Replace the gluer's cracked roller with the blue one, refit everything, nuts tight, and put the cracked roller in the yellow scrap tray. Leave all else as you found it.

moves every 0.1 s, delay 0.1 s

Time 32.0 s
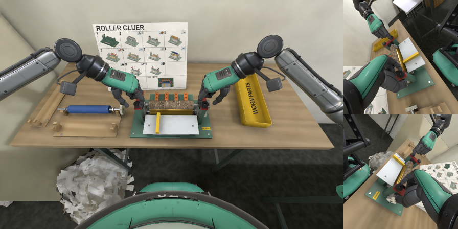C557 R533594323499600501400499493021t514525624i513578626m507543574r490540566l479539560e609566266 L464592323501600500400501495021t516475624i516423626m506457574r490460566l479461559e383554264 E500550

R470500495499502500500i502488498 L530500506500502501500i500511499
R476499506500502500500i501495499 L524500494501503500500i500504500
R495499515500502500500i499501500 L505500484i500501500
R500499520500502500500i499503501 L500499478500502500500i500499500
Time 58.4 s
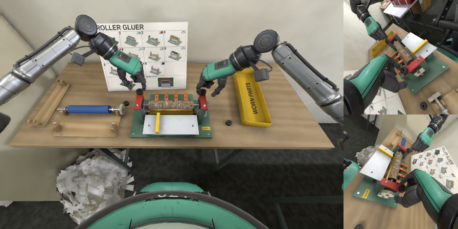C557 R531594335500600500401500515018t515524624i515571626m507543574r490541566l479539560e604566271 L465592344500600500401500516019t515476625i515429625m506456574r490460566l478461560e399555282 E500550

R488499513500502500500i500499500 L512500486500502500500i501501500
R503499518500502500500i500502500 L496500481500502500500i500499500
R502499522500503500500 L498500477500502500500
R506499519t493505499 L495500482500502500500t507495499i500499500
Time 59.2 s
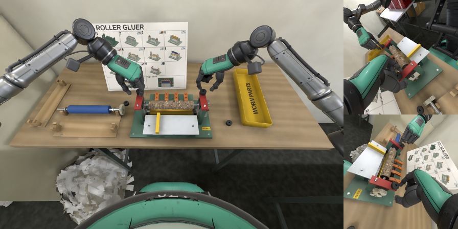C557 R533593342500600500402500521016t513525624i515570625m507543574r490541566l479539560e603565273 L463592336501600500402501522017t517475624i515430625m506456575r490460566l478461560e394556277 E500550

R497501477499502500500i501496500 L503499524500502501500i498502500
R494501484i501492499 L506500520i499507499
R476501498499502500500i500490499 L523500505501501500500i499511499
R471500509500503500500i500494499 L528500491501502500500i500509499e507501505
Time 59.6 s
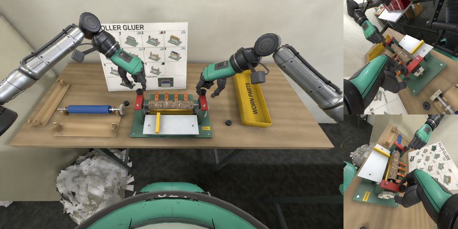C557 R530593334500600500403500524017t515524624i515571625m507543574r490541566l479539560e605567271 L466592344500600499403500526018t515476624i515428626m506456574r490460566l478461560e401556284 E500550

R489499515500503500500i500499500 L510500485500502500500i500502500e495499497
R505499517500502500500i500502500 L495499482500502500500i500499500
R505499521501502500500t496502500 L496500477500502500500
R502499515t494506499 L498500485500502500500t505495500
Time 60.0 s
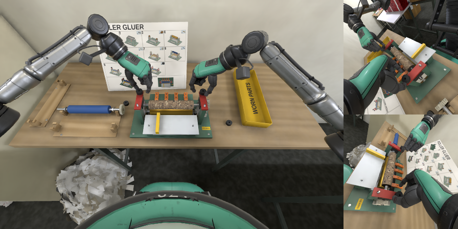C557 R526593339500600499404500527022t520518625i515568625m507543574r490541566l479539560e602567274 L470592339500600500404500529021t511480624i515432625m506456574r490460566l478461560e399556283 E500550

R506500495t497508499e509496494 L493500505t503492500i500499500
R511500484t500507499 L489499517t501495500
R507500488 L494499511
Rt501501500 Lt499500500
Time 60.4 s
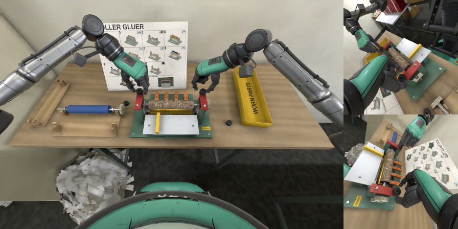C557 R529593339500600500404500528016t513525624i515570625m507543574r490541566l479539560e604565272 L467592339500600500405500530016t516475624i515431625m506456575r490460566l478461560e399555282 E500550

Rt502498500 Lt499502500
Lt499502500
Rt501503500i500496500 Lt499495500i500505500
Lt499495500
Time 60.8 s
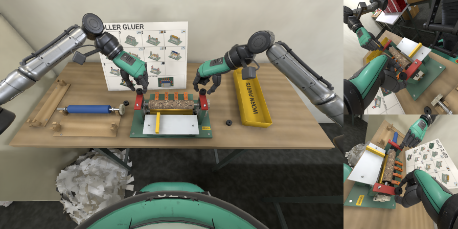C557 R529593339500600500404500528017t515525624i515570625m507543574r490541566l479539560e604565272 L467592339500600500405500530018t516476624i515431625m506456575r490460566l478461560e399555282 E500550

Lt500495500i500505500
Rt500503500i500496500 Lt500495500i500501500
hold
Rt500499500i500501500 Lt501494498i501508498m500500499r500499499l501500499
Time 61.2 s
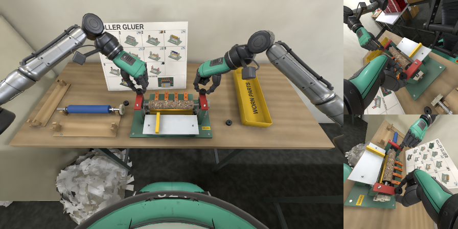C557 R529593339500600500404500528011t515528624i515566625m507543574r490541566l479539560e604565272 L467592339500600500405500530010t515470625i515434626m506456574r490460566l478461560e399555282 E500550

Rt500506498i501494498m500500499r500500499l500501499 Lt501487496i502517495m500500497r500500497l501500498
Rt501515496i502486496m500500497r500500497l501500497 Lt502481493i504523492l501500497
Rt502520494i503480493 Li503522492m500500497r500500497
Rm500500497r500500497l501501497 Lt502480493m500500497r500500497l500500498
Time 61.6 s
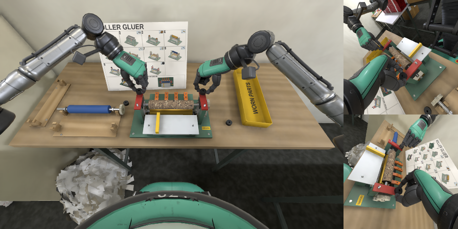C557 R529593339500600500404500528009t515530624i515564625m507543572r490541564l479539558e604565272 L467592339500600500405500530008t515469624i517436625m506456572r491460564l479460557e399555282 E500550

R500499500500498500500t501519494i503481493m500500497r500500497l501501497 L500499500500498500500m500500497r500500497l500500498
R500498500500493500500m500500497 L500498500500492500500m500500497r500500497l500500498
R500497500500482500500m500500497r500500497l500500498 L499498500500482500500
R500498500500468500500t502519494m500500497l500500498 L499498500500467500500m500500497r499500497l500499498
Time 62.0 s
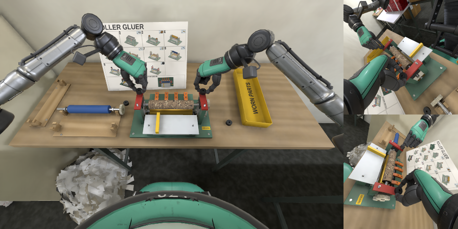C557 R529593339500600500403500524008t515530624i515564625m507544569r490541561l479540555e604565273 L467591339500600500403500525008t515469624i515436625m506456569r491460561l479460555e398555281 E500550

R500498500500466500500m500500497r499501497l500500498 L500498500500466499500
R500498500500480500500 L500498499500481499500m500500497r500499498l500499498
R500499500m500500497l500501499
Rr500501498l500501499 L500500500m500499497r500499499l500499498
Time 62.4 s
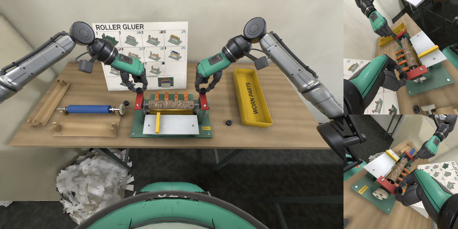C557 R529592339499600500401499485008t515530624i515564625m507544566r490541558l479540552e598564279 L467591339500600500401500487008t515469624i515436625m506456566r490460558l478459553e391555275 E500550

L500500500501500500500
Rm500501499r500501499l500501499
L500499500500500500500t501480493r500499499
R500496499t501516495i503484495r500501499 L500496500t501484494i503518494
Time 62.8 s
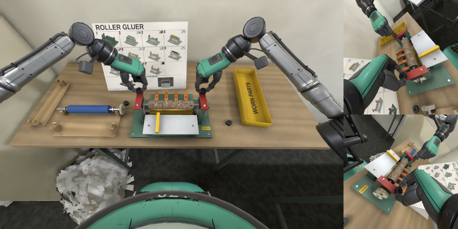C557 R529592339500600500401500484008t515530624i515564625m507544563r490542556l478541551e598564280 L467591339500600500401500486008t515469624i515436625m506455563r490459557l478458551e391555274 E500550

R501489500t501513496i502487496 L499490501t501486496i503516496r500499499
R505487503500502500500t501511497i502489497 L494491507500501500500t500488496i502514496r499498499
R514494510500503500500t500510497i501490497 L485502518500503500500t500489497i502513496
R523507516500504500500t500509498i501491498 L478514528500503500500t500490497i501512496e508500509
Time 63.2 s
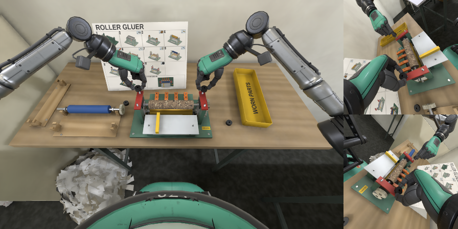C557 R531588340500600500401500486009t515530624i515564625m507545563r490543556l478542551e598563280 L465588341500600500401500487009t515469624i515436626m506455563r490457556l478458551e392555276 E500550

R529521520500504500500t500508498 L474522533500503500500i502511497e511501511
R532530517500503500500i501492498 L473525532500503500500t501490498i502510498
R534534509500503500500t501508498 L471527529500503501500t501491498i501509498
R534534499500503500500 L469528524501503501500
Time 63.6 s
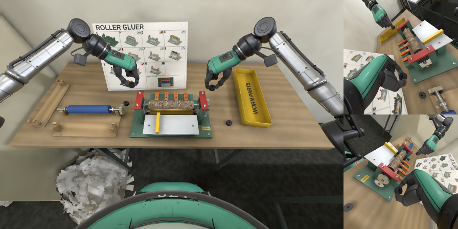C557 R543598347499600500400499491010t515530624i515565625m507545563r490543556l478542551e600564277 L454598355500600499400500492010t515470624i516436626m506455563r490457556l478458551e398556281 E500550

R533534488500503499500t500507498 L467530516501503500500
R531533482501503499500 L465532508500503500500
R529533479501503500500 L464533501500503501500
R524532481500503500500 L467533497501503501500
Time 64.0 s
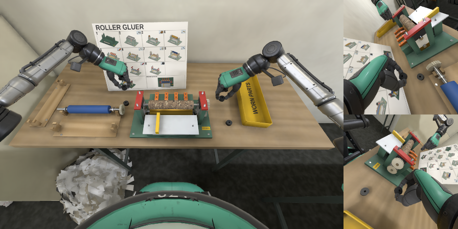C557 R557613342500600500400500496010t515530624i515564625m507545563r490543556l478542551e607567266 L439611361501600499400501496010t515470624i515436626m506455562r490457556l478458551e401559282 E500550

R514529489500503500500 L474531497501503501500
R506524496 L483527498
R501518499 L493519500500501500500
R500511499 L499510500
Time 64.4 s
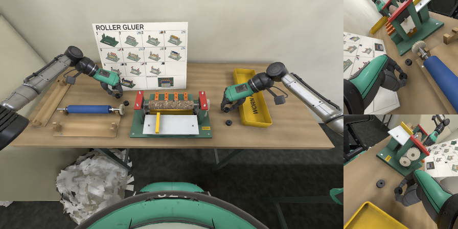C557 R563624338499600500400499499010t515529624i515564625m507545563r490543556l478542551e609569262 L430623360500600500400500500010t515470624i515436626m506455562r490457556l478458551e402561282 E500550

L500503500
hold
R500499500
hold
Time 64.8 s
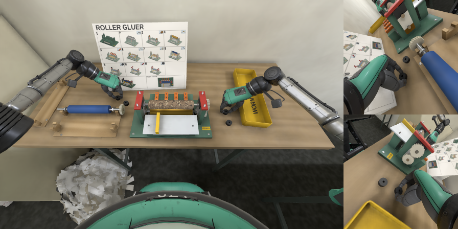C557 R562626338499600500400499499010t515529624i515564625m507545563r490543556l478542551e608569262 L429625360500600500400500500010t515470624i515436626m506455562r490457556l478458551e403562283 E500550

Rt501504499i501496499 Lt501495499i501505499
R500499500t500501500i500499500 Lt500499500i500501500
Rt500499500i500501500 L500499500t500501500i500499500
Rt500498500i500502500 Lt500501500i500498500
R500499500t500498500i500502500 L500499500t500502500i500498500
R500498500t500497500i500503500 L501498500t500503500i500497500
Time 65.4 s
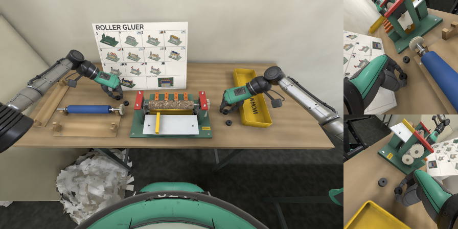C557 R563626338499600500400499499013t515527624i515566625m507545563r490543556l478542551e608569262 L430625360500600500400500500013t515472625i515434626m506455562r490457556l478458551e403562283 E500550

R500491500t500495500i500504500m500499504r500499502l500499501e504494501 L501490499t500506500i500494500m500500502r500501502l500501501
R499478500i500504500m500499507r500498506l501498505 L501475499m500502507r500502506l501502505
R497466499m499498507r500499504l500499504 L503461497i500497500m500501508r500501504l500501504e485486495
R493460497m499500506r500498504l500499503 L509455493m500501507r501503504l500501503e483484493
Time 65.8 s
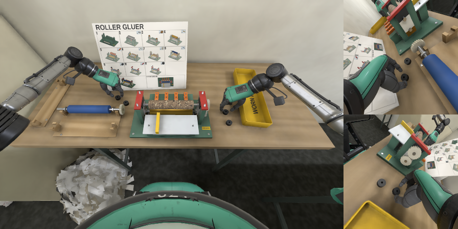C557 R562620338500600500400500499019t515523624i515571625m507543568r490541559l478540554e610566262 L430618360500600500400500500020t514477625i515428626m506456567r490459559l478460554e399559281 E500550

R488460497500501501500m499500505r500499505l500500502 L516457487500500499500m500500502r500502504l501502503
R481462496m500500502 L523462482m500500502
R475466495499500501500m500501502l501500502 L529468477499500498500m500500502r500500502l501501503
R470471494r500500502 L533474474r500500502
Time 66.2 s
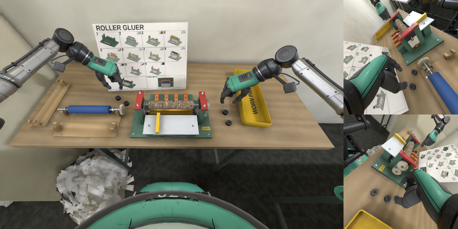C557 R557605337499600501400499500020t515522624i515572625m506543573r490540564l478540556e612563263 L436603355500600501400500500021t514478625i515428626m506457571r490461564l479462557e394556278 E500550

R466474493500500501500l500500502 L535479473m500500502r500499502
R464476492500500502500 L536480472500500499500l500499501
R463478492 L536479472
R463480493l500500501 L536480472e495495497
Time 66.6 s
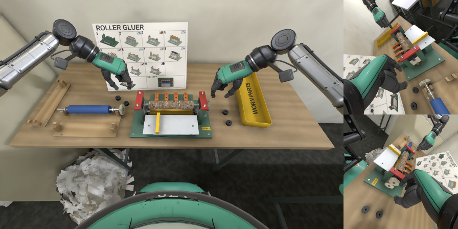C557 R543594334498600500400498500020t515522624i515572625m506544574r490540566l478540558e609563267 L451593343502600500400502500021t514478625i515428626m506457574r490460566l479462559e390555273 E500550

R468490494500500501500 L532489475499500498500e497497498
R479508496 L525505480
R489520498 L517519487
R496522499l501499500 L508522494
